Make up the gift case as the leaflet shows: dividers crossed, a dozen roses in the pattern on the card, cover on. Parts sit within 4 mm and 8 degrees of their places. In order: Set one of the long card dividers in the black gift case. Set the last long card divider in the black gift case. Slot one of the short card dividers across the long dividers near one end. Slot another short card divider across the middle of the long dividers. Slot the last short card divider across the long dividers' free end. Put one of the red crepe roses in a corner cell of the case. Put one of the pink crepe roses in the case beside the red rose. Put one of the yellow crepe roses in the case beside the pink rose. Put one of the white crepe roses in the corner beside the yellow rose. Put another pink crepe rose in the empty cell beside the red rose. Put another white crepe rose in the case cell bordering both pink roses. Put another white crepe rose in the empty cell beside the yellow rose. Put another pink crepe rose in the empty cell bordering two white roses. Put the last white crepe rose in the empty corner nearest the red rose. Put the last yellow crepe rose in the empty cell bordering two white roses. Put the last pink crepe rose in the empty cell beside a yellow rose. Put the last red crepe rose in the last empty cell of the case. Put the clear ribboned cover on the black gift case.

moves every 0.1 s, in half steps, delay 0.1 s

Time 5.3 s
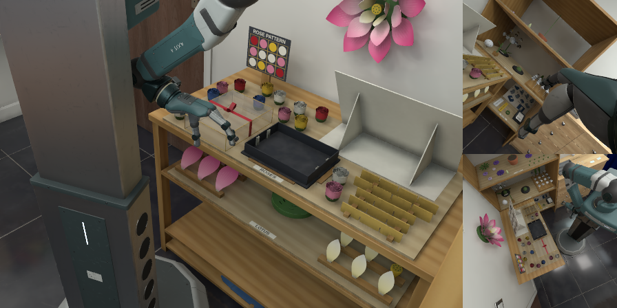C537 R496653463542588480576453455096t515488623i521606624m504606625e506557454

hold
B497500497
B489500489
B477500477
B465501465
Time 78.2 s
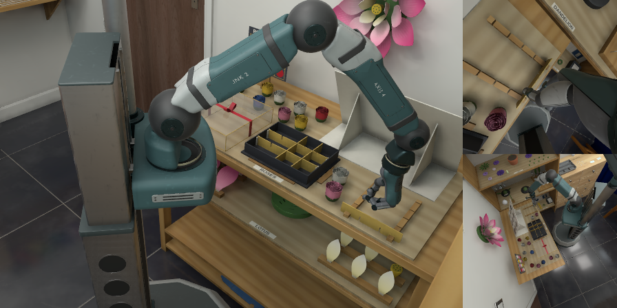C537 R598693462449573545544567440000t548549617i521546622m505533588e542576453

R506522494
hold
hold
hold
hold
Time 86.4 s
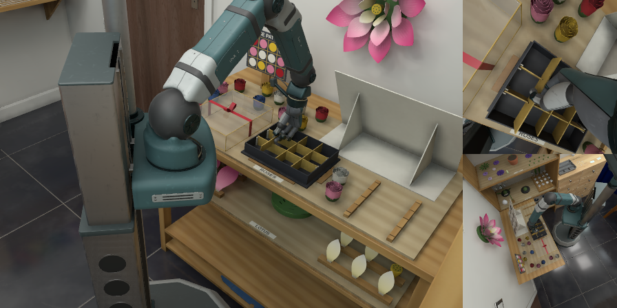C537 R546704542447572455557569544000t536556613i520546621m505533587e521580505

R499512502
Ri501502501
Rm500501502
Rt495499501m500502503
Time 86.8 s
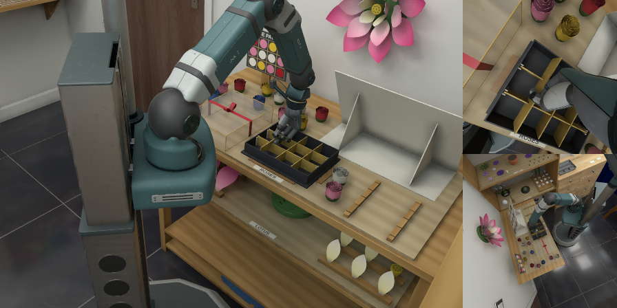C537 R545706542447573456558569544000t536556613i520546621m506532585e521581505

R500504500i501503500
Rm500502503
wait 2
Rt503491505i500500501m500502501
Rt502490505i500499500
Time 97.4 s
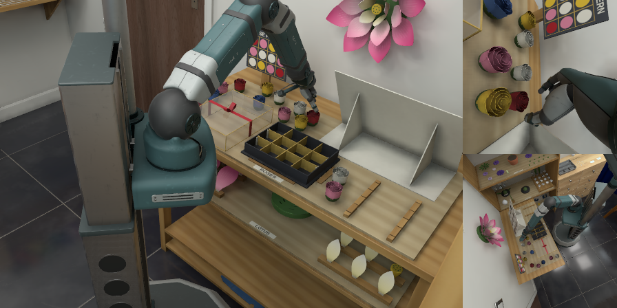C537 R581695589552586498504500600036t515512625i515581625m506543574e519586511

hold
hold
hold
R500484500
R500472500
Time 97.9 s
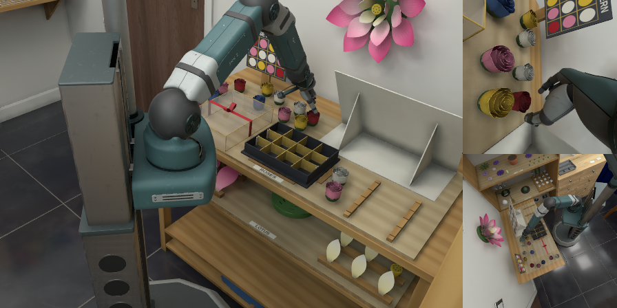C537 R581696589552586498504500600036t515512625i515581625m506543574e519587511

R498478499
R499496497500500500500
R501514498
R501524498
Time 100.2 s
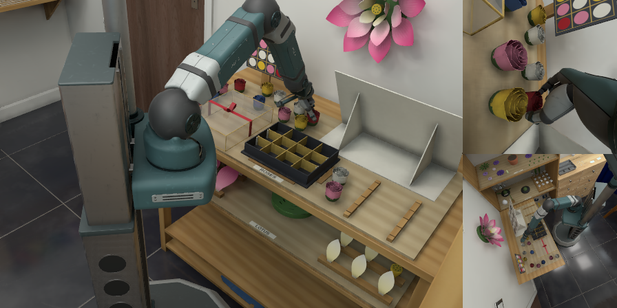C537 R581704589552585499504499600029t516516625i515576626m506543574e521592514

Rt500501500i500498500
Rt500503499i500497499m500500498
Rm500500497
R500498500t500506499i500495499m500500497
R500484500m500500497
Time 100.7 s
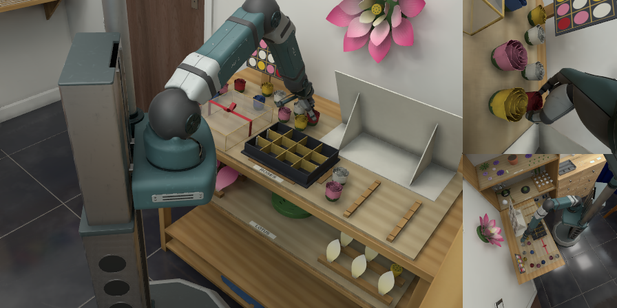C537 R581704589552585499504499600027t516517624i515575625m506543572e521592514

R500464500t500505500
R498438499m500500498
R496420495
R483426485500500500500
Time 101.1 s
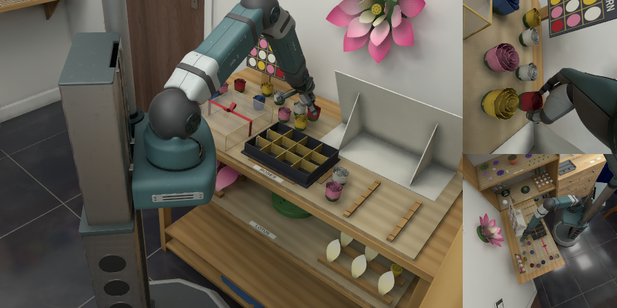C537 R581697589552585499504499600025t516518624i515574625m506543569e519588512

R463448469500498500500
R442472449500496500500
R425486435499496502500
R414494429499496502500
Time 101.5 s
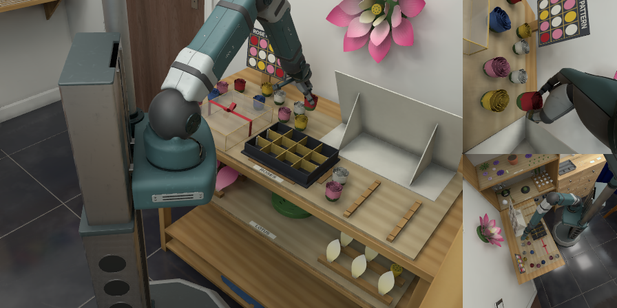C537 R576686585553585500503498600025t516519625i515574625m506543569e514575506

R414498429499494502500
R418504431500494500500
R425510438500494500500
R447528455
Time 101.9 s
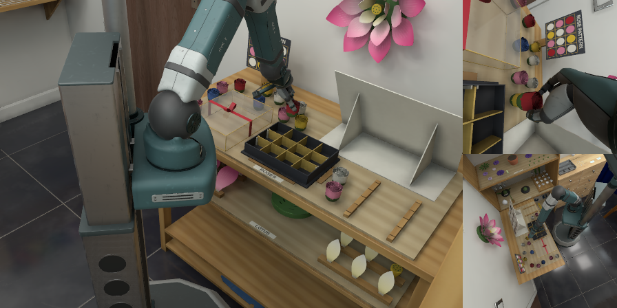C537 R559685571552585502499499600024t516519625i515573625m506543569e506565499

R474548478497498501500
R492566493
R498568499
R498554499
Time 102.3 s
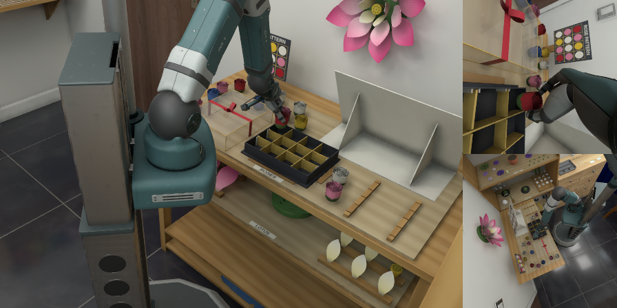C537 R549694563552585502497499600024t516519625i515573625m506543569e506567502

R500536500
R500518500
hold
hold
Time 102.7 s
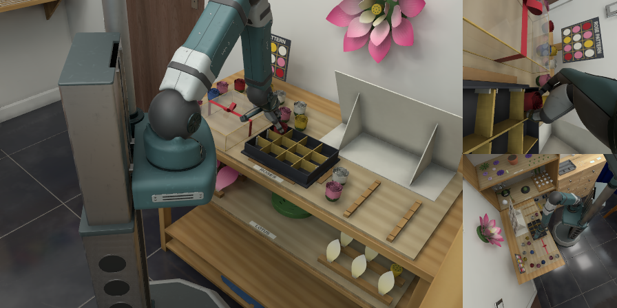C537 R549702563552585502497499600024t516520625i515573625m506543569e509573506

R500500500
Rt499504499i501496500
hold
hold
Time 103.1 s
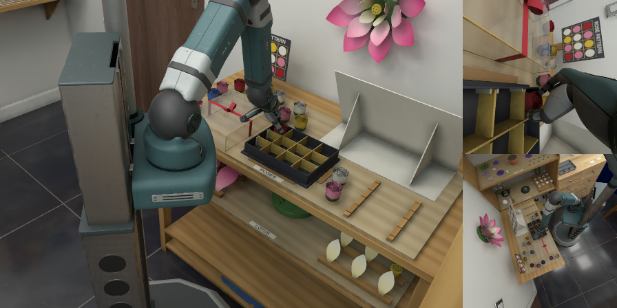C537 R549703563552585502497499600023t515520624i515572625m506543569e509573507

hold
Rt500502500i500498500
Rt501500500i500501500
Rt500498500i500502500
Rt500496500i500504500
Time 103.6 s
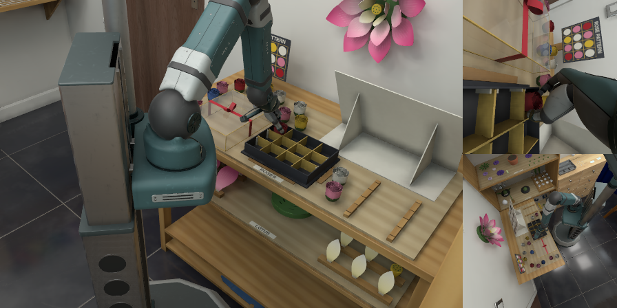C537 R549703563552585502497499600023t515520624i516573625m506543569e509573507

Rt500494500i500506500m500500501
Rt500496500m500500503
Rm500500504
Rm500500504
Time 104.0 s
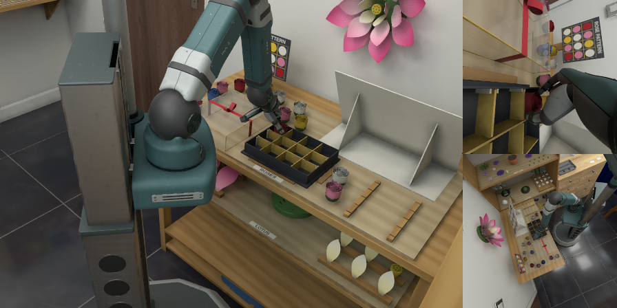C537 R549703563552585502497499600031t515515624i515579625m506543570e509573507

R498488499
R498468499
R499454502
R501450505500500500500m500500501
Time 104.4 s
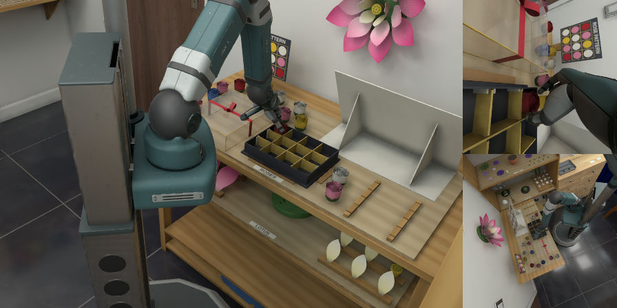C537 R549701563552585502497499600032t515514624i515579625m506543573e508571505

R506458525501496498500
R511474553500492496500
R516490579501490494500
R520500593501488494500
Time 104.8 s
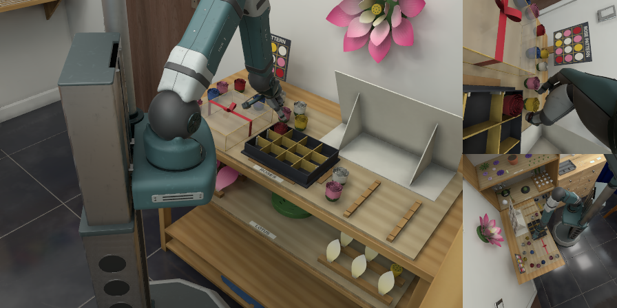C537 R550691568553585504494499600032t515514624i515579625m506543574e506567502

R519506595501488494500
R516514588501490494500
R510520566501492494500
R505524535
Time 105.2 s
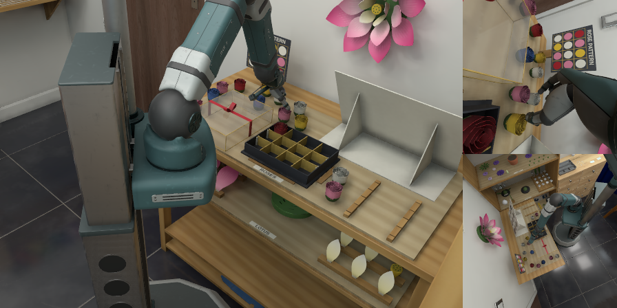C537 R555692587557582508486499599032t515514624i515579625m506543574e507575510

R500520512501498498500
hold
hold
hold
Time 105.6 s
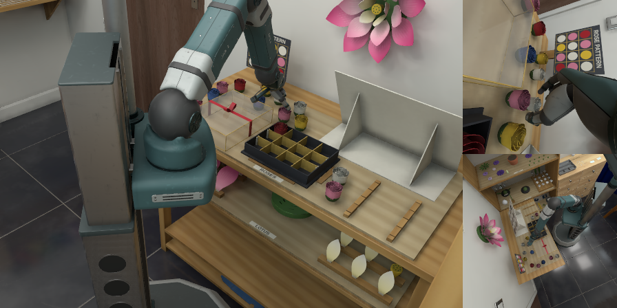C537 R555696592558581510484499599032t515514624i515579625m506543574e508580513

hold
hold
R497516501t501498500i500502500
R496530502
R499538502t500498500
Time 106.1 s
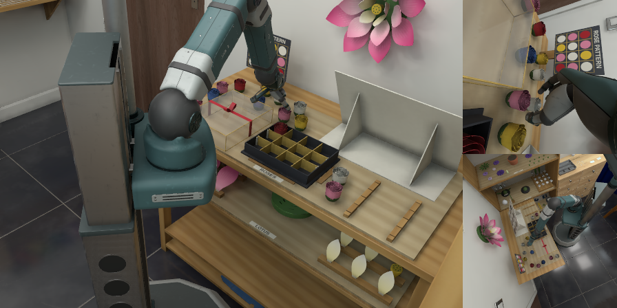C537 R555697592558581510484499599033t515514624i515580625m506543574e508581514

R500536500501500498500
R498522499
hold
R500500500500500500500
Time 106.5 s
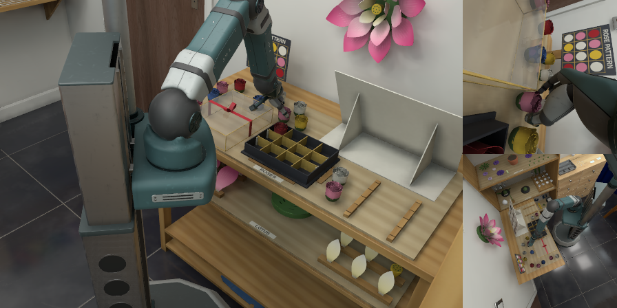C537 R555704592558581510484499599035t515512624i515581625m506543574e510585517

hold
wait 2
Rt500506500i500495500
hold
Ri500495500
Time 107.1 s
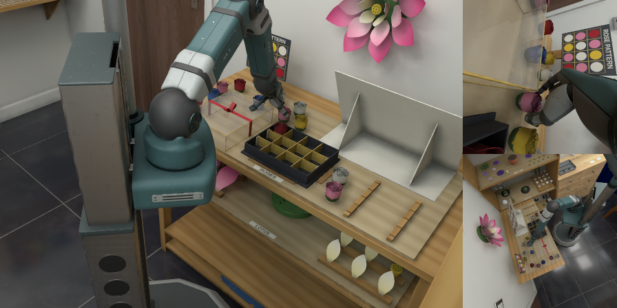C537 R555704592558581510484499599034t515513624i515580625m506543574e510586517

Rt500504500i500495500
Rt500499500i500499500
Rt500503500i500497500m500500498
Rm500500497
Rt500505499i500496499m500500497
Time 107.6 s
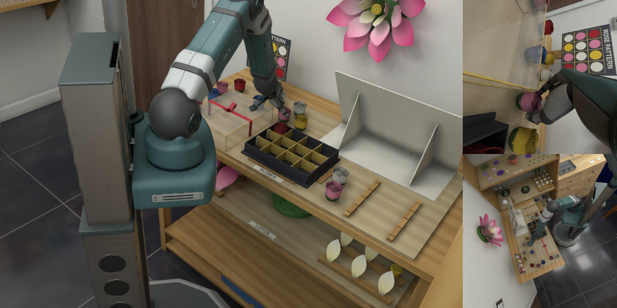C537 R555704592558581510484499599028t515517624i515576626m506543574e510586517

R500492500i500495499m500500497
R500478500m500500497
R498454499t500504500
R500426500
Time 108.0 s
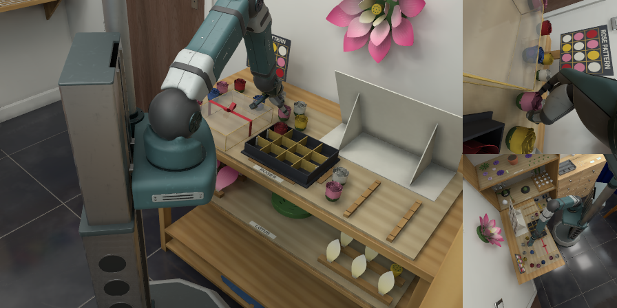C537 R555702592558581510484499599026t515518624i515575625m506543570e509584516

R502422489
R504434470500504500500
R509458441500506500500
R514478413500510500500
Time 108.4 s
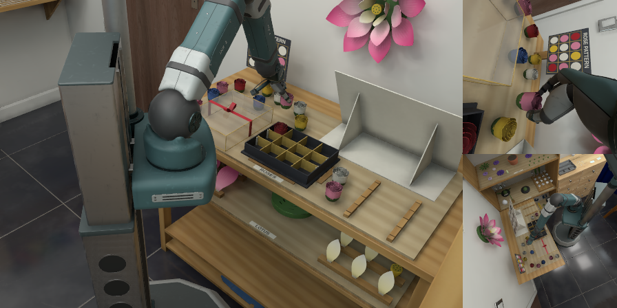C537 R555687588558581510485499599025t515519624i515574625m506543569e506574509

R517492396499512502500
R517496392499514502500
R520500396498514499500
R519506400498514499500
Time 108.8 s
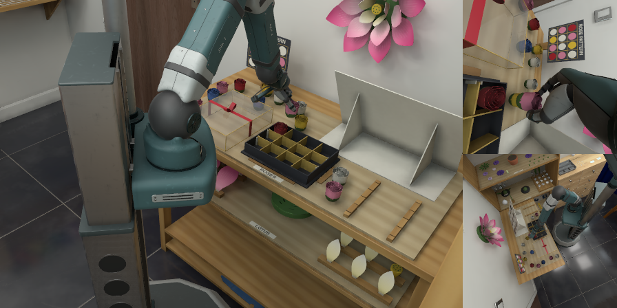C537 R557685570558581505493499600025t515519624i515574625m506543569e506566500

R516520421499512502500
R510540452499508502500
R507558481t499504500m500501499
R504568493
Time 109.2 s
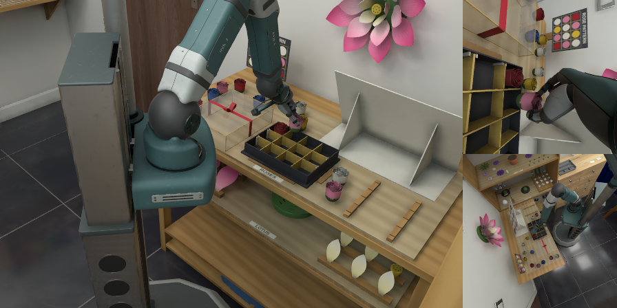C537 R560691554558581500501499600024t515519624i515573625m506543569e509564496

R502560497
R501544498t500504499i500496500
R500526500
hold
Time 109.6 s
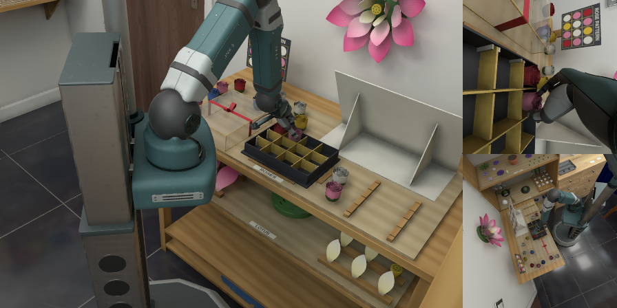C537 R560702553558581499501500600024t515520624i515573625m506544568e515573502

R500502500
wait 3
Rt500502500i500498500
Rt500499500i500501500
Rt500498500i500502500
Rt500496500i500504500
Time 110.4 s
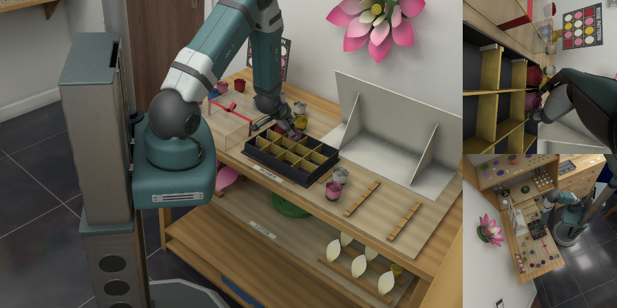C537 R560703553559581500501500600024t515520624i515573626m506544568e515574503

Rt500494500i500506500m500500502
Rt500496500m500499504
Rm500499505
Rt501499500
